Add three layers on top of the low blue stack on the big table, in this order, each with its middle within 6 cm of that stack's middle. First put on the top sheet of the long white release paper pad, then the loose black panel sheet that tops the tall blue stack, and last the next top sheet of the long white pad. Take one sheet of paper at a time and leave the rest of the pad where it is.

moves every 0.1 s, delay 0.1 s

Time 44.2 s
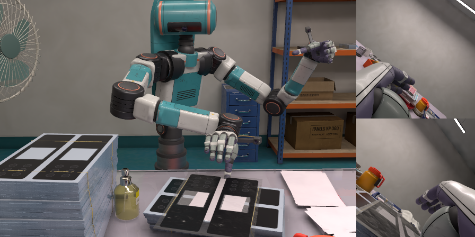C515 R526585458483564425485423438093t515492622i521601620m504602623r487603620l472600599e459556528 L607523559422508438440519578093t515510622i521397619m504395623r487394619l472398598e608588657

R500499502
R501500503
R502500507
R503499512
R505497516501500500500
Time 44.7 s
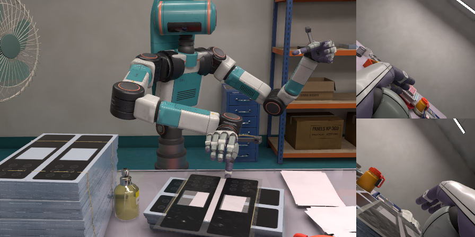C515 R527585460483564425486423438093t515492622i521601620m504602623r487603620l472600599e459557528 L607523559422508438440519578093t515510622i521397619m504395623r487394619l472398598e608588657

R507494518502500500500
R512486517505501499500
R516476514509503497500
R521469512512503497500e520484497
R525469513514502497500e524482497
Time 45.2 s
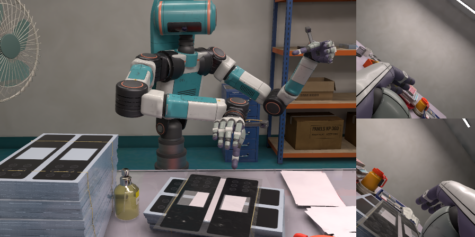C515 R534576469483573434481432429093t515492622i521601620m504602623r487603620l472600599e465553527 L607523559422508438440519578093t515510622i521397619m504395623r487394619l472398598e608588657

R528477517513500497500e525488499
R531488522511498497500e525493500
R532494525510497497500
R532497527509496497500
R532499527509495497500
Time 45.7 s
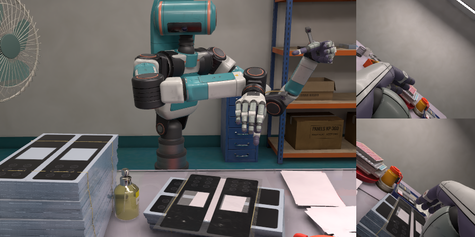C515 R550570480489586450480448417093t515492622i521601620m504602623r487603620l472600599e476549527 L607523559422508438440519578093t515510622i521397619m504395623r487394619l472398598e608588656

R532500527509495497500
R532500527509496498500e527499506
R532499527509496498500e528497507
R532498527509496497500e526498507
R532500526509496497500e526499508
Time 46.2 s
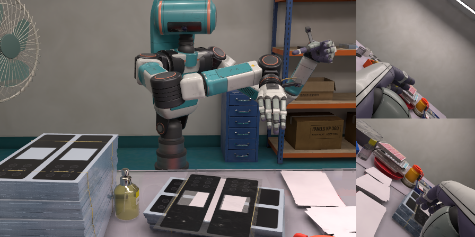C515 R570570497498594466486466407093t515492622i521601620m504602623r487603620l472600599e493549530 L607523559422508438440519578093t515510622i521397619m504395623r487394619l472398598e608588657

R531500525509496497500
R528498524508496497500
R520499518506497498500
R513500510504498499500
R506500505
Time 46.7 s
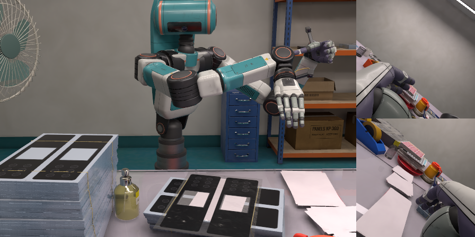C515 R583571508503598478490479403093t515492622i521601620m504602623r487603620l472600599e504549534 L607523559422508438440519578093t515510622i521397619m504395623r487394619l472398598e608588657

hold
hold
hold
R500502500e501511501 L500503500
R501511500e507536504 L501511499e503510501
R501521499e508544502 L501519499e505518502
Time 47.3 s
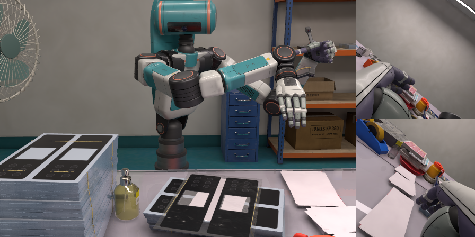C515 R583571508503598479491479403093t515492622i521601620m504602623r487603620l472600599e506556535 L607524559422508438440519578093t515510622i521397619m504395623r487394619l472398598e608590657

R500525499e502530496 L501523499e506523502
R499519500e498513491 L499519501500500500500e506522501
R498512501e498507490 L498513502e508518500
R499504501e499501493 L498505502e506509501
R499498501 L499499501e503501501
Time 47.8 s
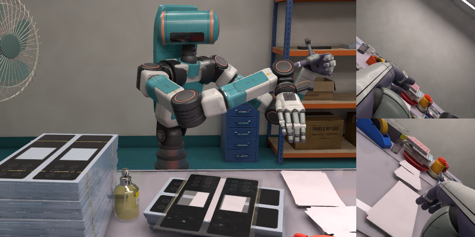C515 R584583508503598479491479403093t515492622i521601620m504602623r487603620l472600599e506565532 L608535559422508438440518578093t515510622i521397619m504395623r487394619l472398598e611600657

hold
hold
L500502500500500500500
Rt501503500i500501500m500502500r500501500l500501499
Rt501507500
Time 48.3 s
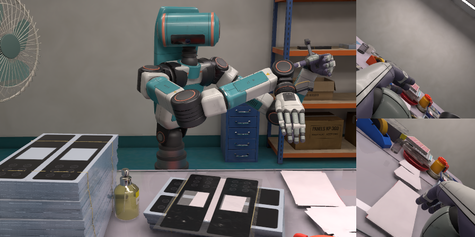C515 R583582508503598479491479403093t515492622i521601620m504602623r487603620l472600599e506564532 L607534559422508438440518578093t515510622i521397619m504395623r487394619l472398598e611599658

hold
Ri500501500
hold
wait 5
R500501495501500500500
R500504488502500500500
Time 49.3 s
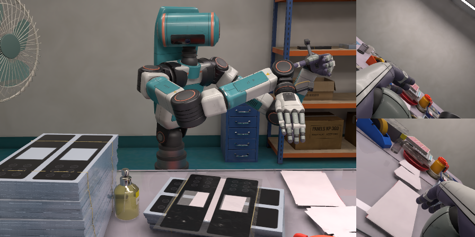C515 R583582508503598479491479403089t516499622i521602619m504604623r487604620l472601599e506564532 L607534559422508438440519578093t515510622i521397619m504395623r487394619l472398598e611599658

R500508479504501500500
R501511471505501501500
R502513465506501501500
R503514463506501501500
R503514462506501501500
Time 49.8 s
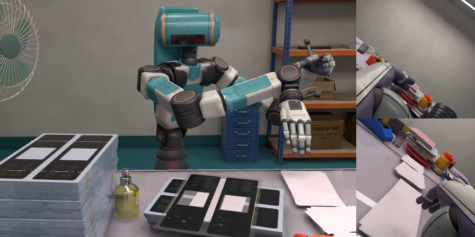C515 R584588494501599488489488401089t516499622i521602619m504604623r487604620l472601599e507565532 L607534559422508438440519578093t515510622i521397619m504395623r487394619l472398598e611599658

R503514464506501501500
R504516469505500500500
R504516475504500500500
R504515483
R503513491501500499500
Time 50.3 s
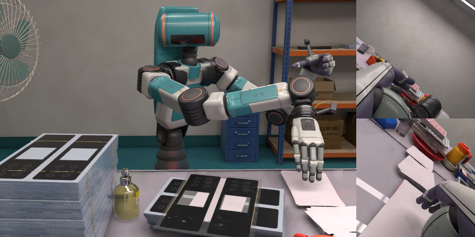C515 R586597477499600499488499401089t516499622i521602619m504604623r487604620l472601599e514563536 L607534559422508438440519578093t515510622i521397619m504395623r487394619l472398598e611599658

R501511497
R500508500
R500506500
R500504500
hold
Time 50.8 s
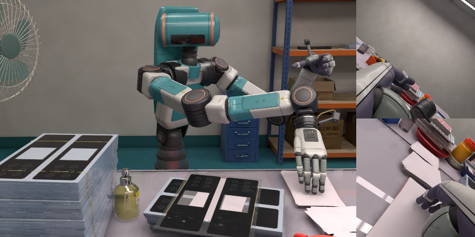C515 R586601476500600499489499401089t516499622i521602619m504604623r487604620l472601599e514565536 L607534559422508438440519578093t515510622i521397619m504395623r487394619l472398598e611599658

hold
hold
Rm500489501
Rm500486501
Rm500488500
Rm500491499
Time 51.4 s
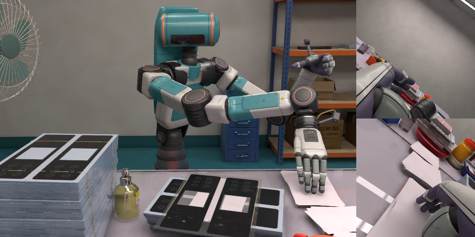C515 R587601476501600499489499401084t515499622i521602619m504593624r487604620l472601599e514565536 L607534559422508438440519578093t515510622i521397619m504395623r487394619l472398598e611600658

Rm500493499
hold
hold
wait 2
Rm500489500
hold
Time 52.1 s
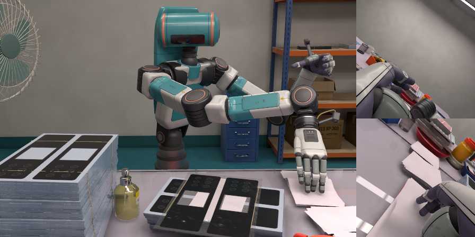C515 R587601476501600500488500401080t515499622i521602619m504585623r487604620l472601599e514565536 L607534559422508438440519578093t515510622i521397619m504395623r487394619l472398598e611600658

Rm500489500
Rm500491500
hold
hold
hold
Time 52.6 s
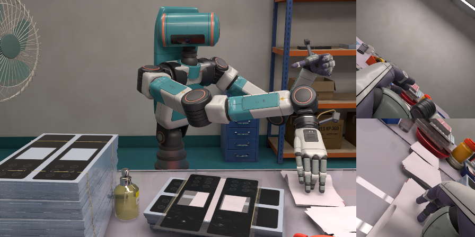C515 R587601476501600499489499401074t515499622i521602619m504573623r487604620l472601599e514565536 L607534559422508438440519578093t515510622i521397619m504395623r487394619l472398598e611599658

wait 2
R500502498504500500500
R499500496508500500500
R499498494512500499500
R499496493514500498500
R500495495512500498500
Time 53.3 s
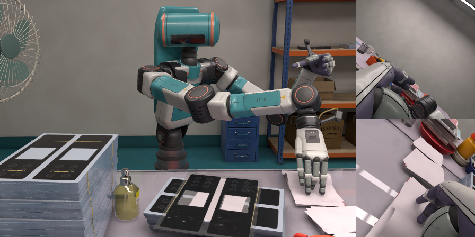C515 R586600474502599513489513401072t515499622i521602619m504570622r487604620l472601599e521558540 L607534559422508438440519578093t515510622i521397619m504395623r487394619l472398598e611600658

R500496498507500499500e529471524
R501495501502500500500e510487511
R501492504497500500500e484511485
R498492508495500501500e468522475
R497491510494501501500
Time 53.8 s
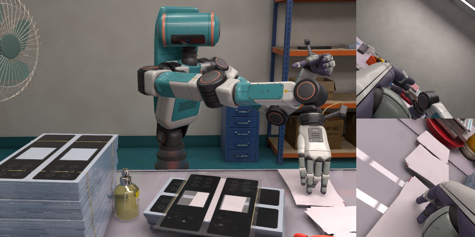C515 R587597474502598518489519402072t515499622i521602619m504571623r487604620l472601599e522556540 L607534559422508438440519578093t515510622i521397619m504395623r487394619l472398598e611599658

R499492512494501501500
R501492521492500501500
R500494532489500501500e476514487
R499496536488500501500e479513490
R499497532490500501500e488509495
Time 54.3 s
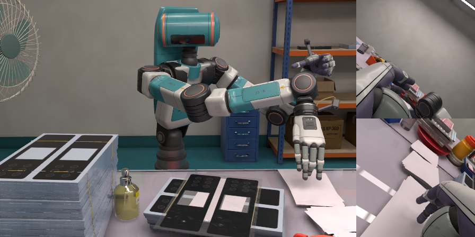C515 R587594484501600504488504401072t515499622i521602619m504571623r487604620l472601599e512562535 L607534559422508438440519578093t515510622i521397619m504395623r487394619l472398598e611600658

R500497522493500501500e495504498
R501498510 L500500500
R500499502
hold
hold
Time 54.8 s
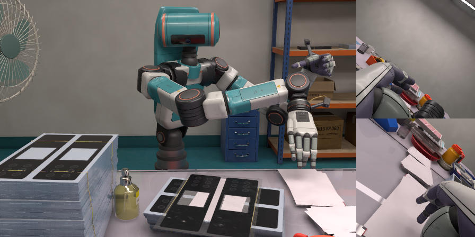C515 R586593493499600493488493401072t515499622i521602619m504571623r487604620l472601599e509564533 L607534559422508438440519578093t515510622i521397619m504395623r487394619l472398598e611599658

Rm500511500
Rm501516502
Rm501516502
Rm500516500
Rm500516499
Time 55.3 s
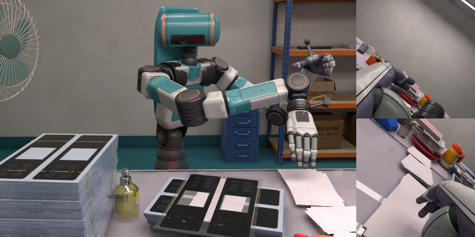C515 R586593493499600493488493401080t516500622i521602619m504588625r487604620l472601599e509564533 L607534559422508438440519578093t515510622i521397619m504395623r487394619l472398598e611599658

Rm500514498
hold
hold
hold
R500501496
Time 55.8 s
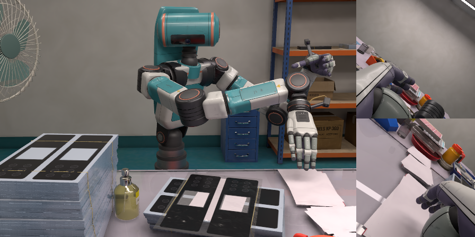C515 R586593493499600493488493401089t516499622i521602619m504604623r487604620l472601599e509564533 L607534559422508438440519578093t515510622i521397619m504395623r487394619l472398598e611600658

R500502490501500500500
R500504482502500500500
R500505475502500499500
R500506472502499499500
R500507472503500500500
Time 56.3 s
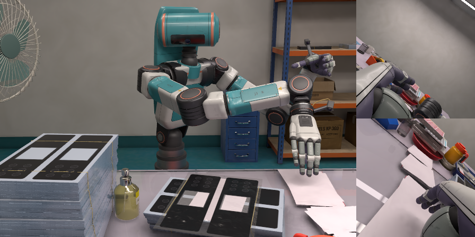C515 R586595484500600496488496401089t516499622i521602619m504604623r487604620l472601599e511563534 L607534559422508438440519578093t515510622i521397619m504395623r487394619l472398598e611600658

R500508478502500500500
R500509486501500499500
R499509492
R499509498
R500507501
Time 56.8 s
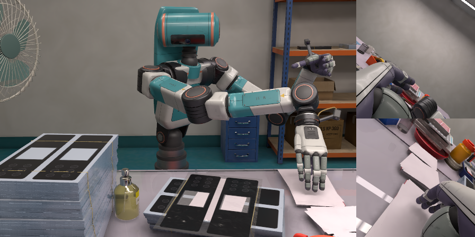C515 R586600475500600499488499401089t516499622i521602619m504604623r487604620l472601599e514563536 L607534559422508438440519578093t515510622i521397619m504395623r487394619l472398598e611600658

R500504500
R500503500
hold
hold
Rm500493500
Rm500486501
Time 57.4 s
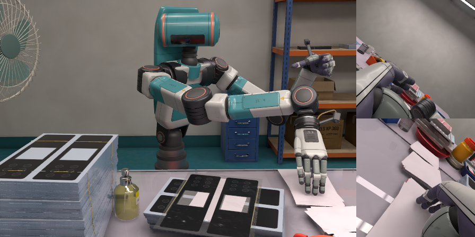C515 R586601475501600500488500401089t515499622i521602619m504604623r487604620l472601599e514563536 L607534559422508438440519578093t515510622i521397619m504395623r487394619l472398598e611600658

Rm500486501
Rm500489500
hold
hold
hold
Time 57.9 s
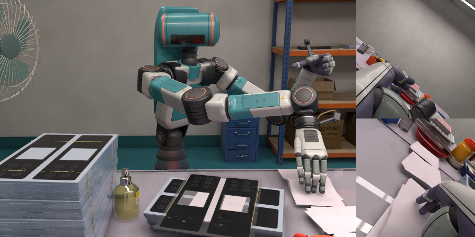C515 R586601475501600499488499401081t515499622i521602619m504588623r487604620l472601599e514563536 L607534559422508438440519578093t515510622i521397619m504395623r487394619l472398598e611600658

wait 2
Rm500488500
hold
Rm500488500
Rm500491499
hold
